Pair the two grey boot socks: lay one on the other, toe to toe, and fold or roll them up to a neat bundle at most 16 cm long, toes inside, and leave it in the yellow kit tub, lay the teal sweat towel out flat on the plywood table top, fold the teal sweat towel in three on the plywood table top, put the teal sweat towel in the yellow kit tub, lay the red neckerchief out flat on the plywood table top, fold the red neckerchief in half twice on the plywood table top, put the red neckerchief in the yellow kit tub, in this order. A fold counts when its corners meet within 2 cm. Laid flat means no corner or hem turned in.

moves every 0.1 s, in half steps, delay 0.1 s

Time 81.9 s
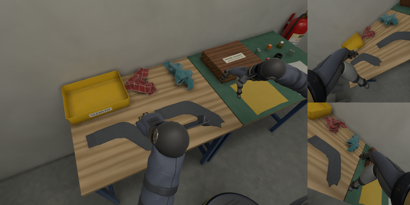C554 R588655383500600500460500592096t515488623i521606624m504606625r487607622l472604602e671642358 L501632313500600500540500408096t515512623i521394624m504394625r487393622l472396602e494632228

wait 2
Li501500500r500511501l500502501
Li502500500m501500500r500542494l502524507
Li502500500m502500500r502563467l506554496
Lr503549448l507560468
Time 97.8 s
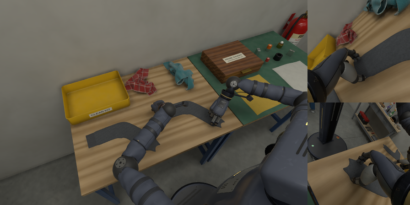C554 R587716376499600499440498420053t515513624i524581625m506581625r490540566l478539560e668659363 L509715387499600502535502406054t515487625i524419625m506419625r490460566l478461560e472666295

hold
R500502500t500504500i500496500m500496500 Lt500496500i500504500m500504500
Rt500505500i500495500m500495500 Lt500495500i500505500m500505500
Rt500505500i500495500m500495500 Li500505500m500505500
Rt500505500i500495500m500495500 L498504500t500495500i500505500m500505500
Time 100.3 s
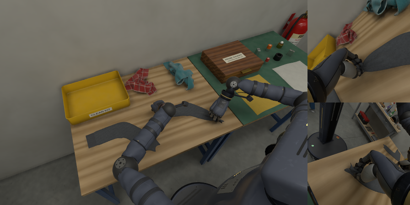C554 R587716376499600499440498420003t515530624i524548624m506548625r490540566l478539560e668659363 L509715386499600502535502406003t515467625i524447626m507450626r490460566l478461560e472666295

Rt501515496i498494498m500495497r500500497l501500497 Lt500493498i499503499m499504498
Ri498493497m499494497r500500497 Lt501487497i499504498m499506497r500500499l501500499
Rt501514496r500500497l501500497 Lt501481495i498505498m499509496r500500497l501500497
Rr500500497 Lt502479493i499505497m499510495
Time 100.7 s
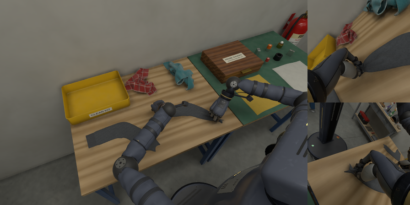C554 R587716376499600499440499420000t515533624i523547625m506548624r490540562l479539556e668659363 L509715387499600502535502406001t515467625i523451625m507450626r490460565l479461559e472666295

Rr500500497l500500498 Lr500500497l501500497
Rr500501497l500500498 Lt502479493r500500497
Rl500501498 Ll500500498
Rr500501498l500501498 Lr500500497l500500498
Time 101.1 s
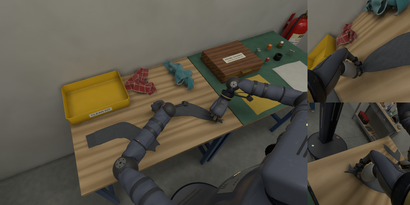C554 R587716376499600499440499420000t515533624i523547625m506548624r490540558l479539553e668659363 L509715387499600502535502406001t515467625i524452625m508451626r490460561l479461556e472666295

Ll500500498
Rr499501499l500501499 Lr500499497l500499498
Ll500499498
Rr500501499l500501499
Rr500501499 Lr500499499l500499499
Rr500502499 Ll500499499
Lr499499499
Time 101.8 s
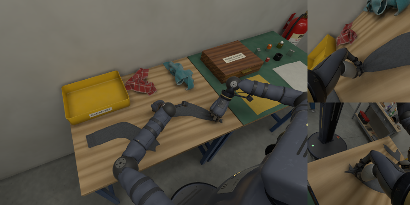C554 R587716376499600499440499420000t515533624i523547625m506548624r490543556l478541551e668659363 L509715387499600502535502406001t515467625i524452625m508451626r490458556l478458551e472666295

Lr499499499l500499499
hold
Lr500499499
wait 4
L500508500
hold
R498504500
hold
hold
R500504500
hold
hold
R499492504 L500496502
R500476508 L500480506
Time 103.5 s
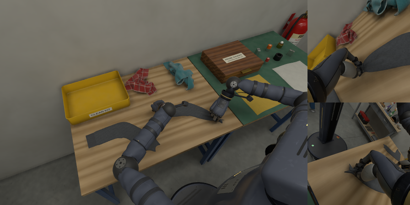C554 R587715376499600499440499420000t515534624i523547625m506548624r490543556l478541551e668659363 L509715387499600501535502406001t515467625i524452625m508451626r490457556l478458551e472666295

R496448516 L496450516
R491424520i498493497 L491424520
R480412524 L478410521
R465410524m500495498 L466410520e489446510
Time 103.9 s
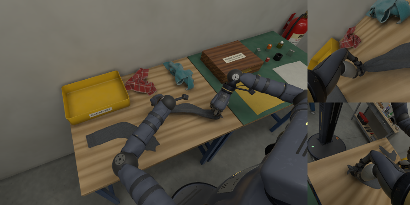C554 R585701380499600499440498420000t515535624i524547625m506547624r490543556l478541551e666657366 L507701391499600502535502406001t515467625i524452625m508451626r490457556l478458551e472659298

R449412520500498500500 L450416516500498500500e483448502
R439424511t502510497 L437426511e481458495
R425444502498498500500m500496498 L422446499500498500500e470470480
R441472497 L439468495502498500500
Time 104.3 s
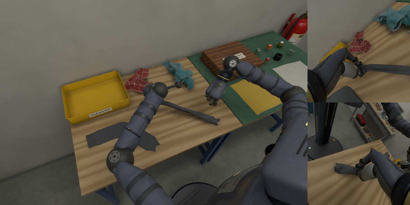C554 R573685383499600498441498419000t515538623i523546624m506546624r490543556l478541551e652659374 L495686393499600501536502407001t515467626i524452625m508451626r490457556l478458551e468650297

R472494497i499498498m499498498 L468490496
R496500499 Lt501478493i498505498
R504500499t501510496m499498498 L504500501500500500500
Ri498496499
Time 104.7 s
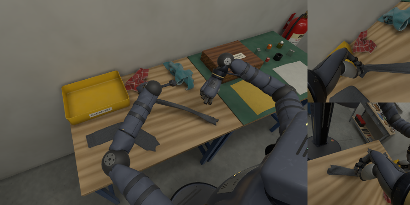C554 R570684382499600498441497419000t515540623i524548624m505546623r490543556l478541551e649660375 L493684392500600502536502407000t516468626i523452625m508452626r490457556l478458551e466649296

hold
R498500500t501508497
Rt501508497i499496498
Rt500499500i501500500m500501501r500501499l500501499
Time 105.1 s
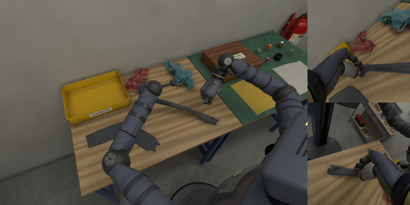C554 R570684382499600498441497419000t515540623i523548625m506547623r490543556l478541551e649660375 L493684392500600502536502407000t516468626i523452625m508452626r490457556l478458551e467650296

Rt500498500i501501500m500502501r500500501l500500501
Rr500499503l501499502
Rr500498503l501499503
Rt500502500i499499500m500499500r500498503l501499503
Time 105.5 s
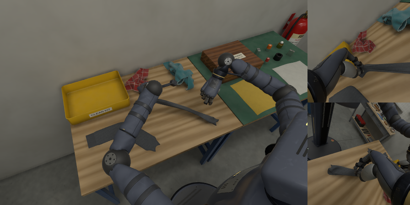C554 R570684382499600498441497419000t515538623i524549625m506548624r490542558l479541552e649660375 L493684392500600502536502407000t516468626i523452625m508452626r490457556l478458551e467650296

Rt501508498i498496498m500497498r500499501l500500501
R498500500t501510497i498495498m500495497r500501499l500500499
Rt500506498i499497498m500497498r500501497l500501498
Rt500498501i500500501m500501501l500501498
Rr499500500l501500500
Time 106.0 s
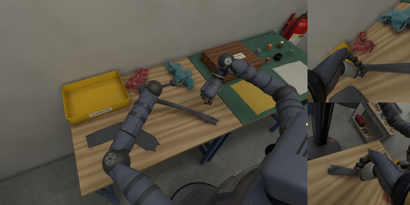C554 R570684382499600498441497419000t515539623i523549625m506548624r490542557l478541552e649660375 L493684392500600502536502407000t516468626i523452625m508452626r490457556l478458551e467650296

Rr500500502l501499502
Rt500501499r500499503
Rt500507498i499496498m500497498
Rt501511496i499494497m500495497r500500499l500500499
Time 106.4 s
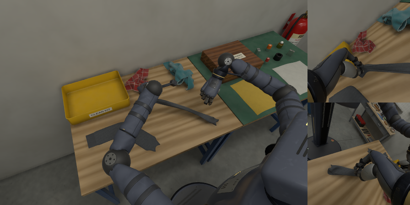C554 R570684382499600498441497419000t515539623i523548625m506548624r490541560l479540554e649660375 L493684392500600502536502407000t516468626i523452625m508452626r490457556l478458551e467650296

Rt500504499i500498499m500498499r500501497l500501498
Rt500499500i500501500m500502500r500500498l500500498
Rt500488502i501513503m500512502r500500502l501500501
Rt499474502i502528502m501530503r500499504l500499504
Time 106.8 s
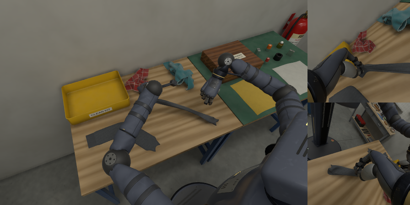C554 R570684382499600498441497419000t515537623i524552625m506551624r490542558l479541552e649660375 L493684392500600502536502407000t516468626i523452625m508452626r490457556l478458551e467650296

Rt500470501i501536501m500531501r500497505l500499507
Rt500478500i500524499r500497504
Ri498513498m500513498r500499503
hold
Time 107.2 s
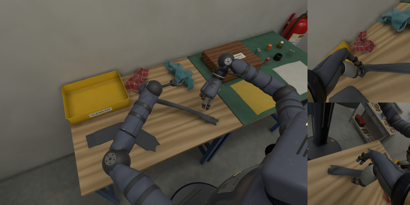C554 R570684382499600498441497419062t515507625i524585626m506583625r490539564l478539559e649660375 L493684392500600502536502407000t516468626i523452625m508452626r490457556l478458551e467650296

Rr500501501
Rr500501501
Rr500501501
Rr500501501
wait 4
R501514496500496500500
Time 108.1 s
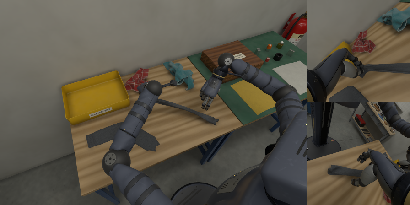C554 R570684382499600498441497419066t515506625i523588625m507587625r490541566l479540559e649660375 L493684392500600502536502407000t516467626i523452625m508452626r490457556l478458551e467650296

R506530491500490500500
R514552485500482500500
R517570482500478498500
R517576482502478499500
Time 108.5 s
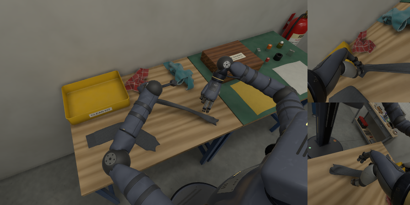C554 R572692380499600498449497414066t515506625i523588625m507587625r490541566l479540559e651663373 L493684392500600502536502407000t516467626i523452625m508452626r490457556l478458551e467650296

R512572485502480500500
R507560489500488500500
R503550497
R500544498
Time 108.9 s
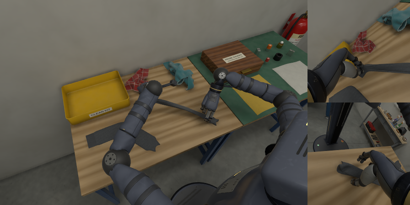C554 R575707378499600498459498409066t515506625i523588625m507587625r490541566l479540559e652667371 L493684392500600502536502407000t516467626i523452625m508452626r490457556l478458551e467650296

R499540498
R498530500
R498518500
R498508500
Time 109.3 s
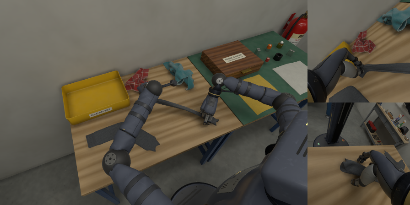C554 R575714378500600498459498409066t515506625i523588625m507587625r490541566l479540559e652670370 L493684392500600502536502407000t516467626i523452625m508452626r490457556l478458551e467650296

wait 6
R498498500
hold
hold
hold
R498500500t500504500i500495500m500495501
hold
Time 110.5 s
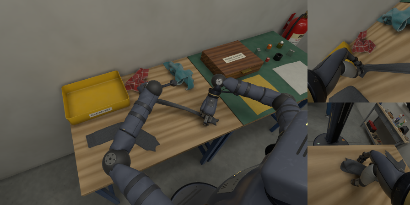C554 R575715378499600498459498409066t515506625i523587625m507587625r490541566l479540559e652670370 L493684392500600502536502407000t516467626i523452625m508452626r490457556l478458551e467650296

Rt500504500i500495500m500495500
Rt500503500i500495500m500495500
Rt500504500i500495500m500495500
Ri500495500m500495500
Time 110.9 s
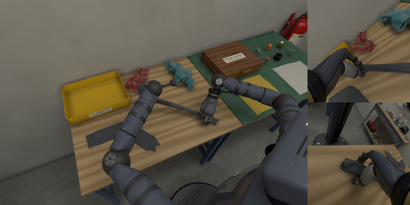C554 R575715378499600498459498409054t515511625i523580625m507580625r490541566l479540559e652670370 L493684392500600502536502407000t516467626i523452625m508452626r490457556l478458551e467650296

Rt500504500i500495500m500495500
Rt500504500i500495500m500495500
Rt500504500i500495500m500495500
Rt500505500i500495500m500495500
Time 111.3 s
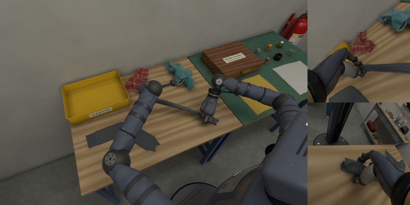C554 R575715378499600498459498409043t515516625i523574625m507573625r490541566l479540559e652670370 L493684392500600502536502407000t516467626i523452625m508452626r490457556l478458551e467650296

Rt500505500i500495500m500495500
Rt500505500i500495500m500495500
Rt500505500i500495500m500495500
Rt500505500i500495500m500495500
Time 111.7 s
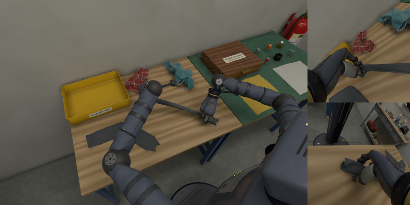C554 R575715378499600498459498409031t515521625i523568625m507567626r490541566l479540559e652670370 L493684392500600502536502407000t516467626i523452625m508452626r490457556l478458551e467650296

Rt500506500i500495500m500494500
Rt500506500i500495500m500494500
Rt500506500i500495500m500494500
Rt500506500i500495500m500494500
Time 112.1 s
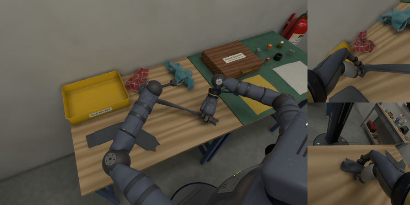C554 R575715378499600498459498409018t515527625i523561626m507560626r490541566l479540559e652670370 L493684392500600502536502407000t516467626i523452625m508452626r490457556l478458551e467650296

Rt500507500i500495500m500494500
Rt500507500i500494500m500494500
Rt500508499i500494499m500494499
Rt500509499i500494500m500494500
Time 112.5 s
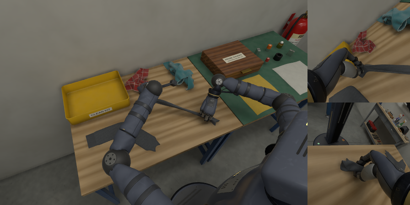C554 R575715378499600498459498409006t516533626i523555626m507553626r490541566l479540559e652670370 L493684392500600502536502407000t516467626i523452625m508452626r490457556l478458551e467650296

Rt499509499i500495500m500494500
Rt499504499i500495499m499495499
Rt500511497m499494497
Rt501517495i498494498m499491495r500500498l500500498
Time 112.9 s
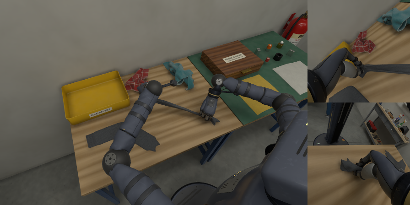C554 R575715378499600498459498409001t515533626i524549625m507550627r490541566l479540559e652670370 L493684392500600502536502407000t516467626i523452625m508452626r490457556l478458551e467650296

Rt501523493i498493497m499489494r500500497
Rl501500497
Rr500500497
Rr500500497l501501498
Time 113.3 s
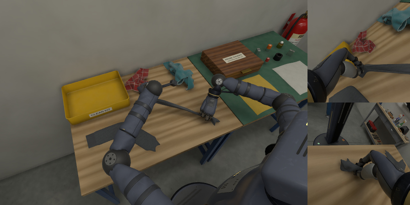C554 R575715378499600498459498409000t516534626i525549625m509550627r491540562l479540556e652670370 L493685392500600502536502407000t516467626i523452625m508452626r490457556l478458551e467650296

Rl500500498
Rr499500497l500500498
Rl500500498
Rr500501497l500501498
Rl500501498
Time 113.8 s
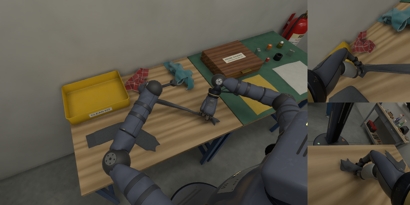C554 R575715378499600498459498409000t516534626i525549625m509550627r490541558l478541553e651670370 L493685392500600502536502407000t516467626i523452625m508452626r490457556l478458551e467650296

Rr500501498l500501498
Rr499501499
Rl500501499
Rr500502499
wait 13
R500498500t501526490i496491496m496488493 L494500499t501473491i498507497m497510495
R502494499t501527490i496490496m496487493 L499500498t501472490i498508496
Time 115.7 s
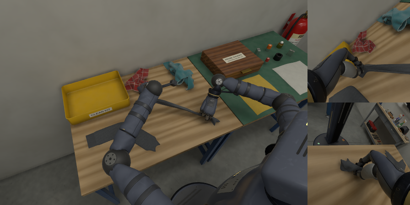C554 R575715378499600498459498409000t516534626i524549625m509550627r490543556l478542551e652670370 L493685392500600502536502407000t516467626i523452625m508452626r490457556l478458551e467650296

R504492499 L503500497m497511494
R506490500 L505500497
R506490500t502528490 L505500497
R506490500 L505500497t501471490
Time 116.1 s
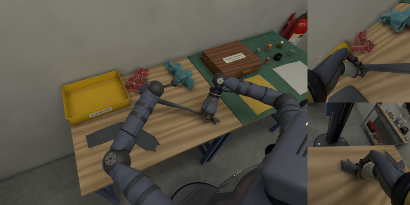C554 R576713378499600498459498409000t516535626i524549625m509550627r490543556l478542551e653668370 L495685392500600502536502407000t516467626i524453624m505454625r490457556l478458551e467650296

R506490500 L507500498
R508490500 L507500498
R506490500i496489495 L507500498i496509496
R506490500 L509500498
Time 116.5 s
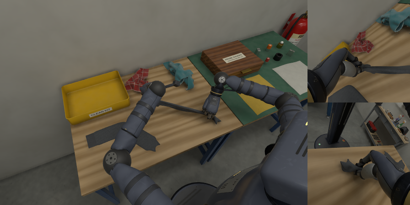C554 R578711378499600498459498409000t516535626i524549625m509550627r490543556l478542551e654667369 L496684391500600502536502407000t514463625i524453625m505459622r490457556l478458551e467650297

R506488500 L509500498
R506488500 L509502498
R504488499 L509502496
R504488499 L509500496
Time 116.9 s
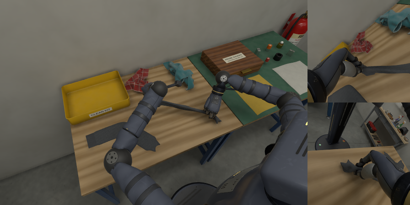C554 R579709378499600498459498409000t515535626i523550625m508549627r490543556l478542551e656666369 L498684391500600502536502407000t514463625i523452625m505459623r490457556l478458551e468650297

R504486499 L507500498
R502486500 L507500498
R502484500 L507500496
R502484499 L507500498
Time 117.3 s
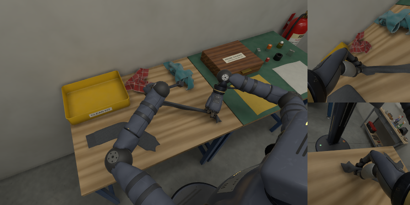C554 R580707378500600498459498409000t515535626i523550625m508549627r490543556l478542551e656665369 L500684391500600502536502407000t514463625i523452625m505459623r490457556l478458551e468650298

R500484498 L505500497
R500482498 L505500495
R500480498 L505500495
R500478498t502528489 L507498498
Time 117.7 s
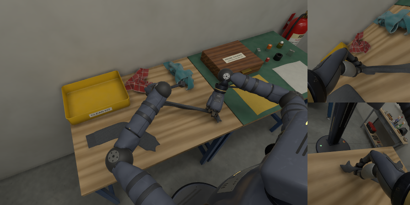C554 R581706378500600498459498409000t515535626i523550625m508549627r490543556l478542551e657664369 L502685391500600502536502407000t514463625i523452625m505459623r490457556l478458551e469650298

R500478498 L507498498
R500478498 L505498497
R498476500 L505498495
R496476499 L505498495
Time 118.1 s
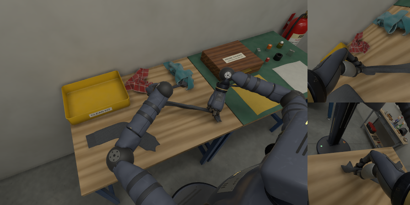C554 R582704378500600498459498409000t516536626i523549625m509550627r490543556l478542551e658663369 L504685390500600502536502407000t514463625i523452625m505459623r490457556l478458551e469650298

R499500498500500500500 L497500497
R497504497 L492500498
hold
R499494498
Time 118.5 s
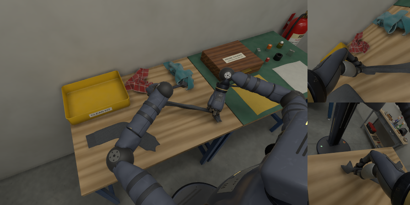C554 R582704378500600498459498409000t516536626i523549625m508550627r490543556l478542551e658664369 L503685390500600502536502407000t514463625i523452625m505459623r490457556l478458551e469650298

hold
hold
hold
hold
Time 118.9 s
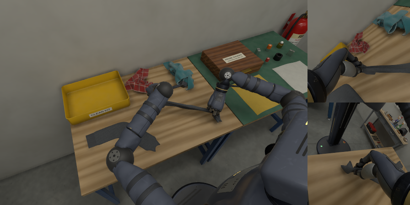C554 R582704378500600498459498409000t516536626i523549625m508550627r490543556l478542551e658664369 L503685390500600502536502407000t514463625i523452625m505459623r490457556l478458551e469650298

hold
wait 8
R499496496 L501500496
R501498494 L506502493
R502498492 L508504492
